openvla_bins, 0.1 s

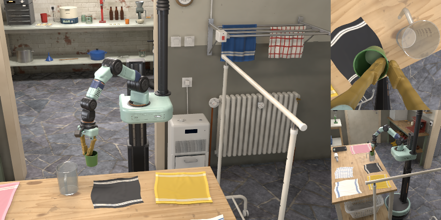R -345 189 1681, -8 96 27, -82 -22 53, 4. Camera 1019, 0 -92 -39

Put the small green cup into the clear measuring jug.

127 128 128 128 128 128 0
